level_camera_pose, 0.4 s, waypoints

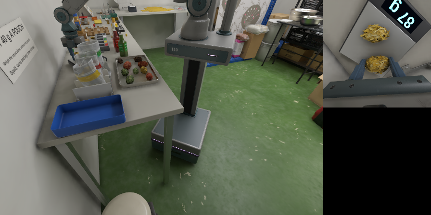R -491 364 862, 0 100 0, 100 0 0, 57. Base. Camera 1236, 0 66 75, 100 0 0
R377591465500600500600500500057 B500500500

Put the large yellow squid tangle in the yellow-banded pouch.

R378580465500600500600500501056
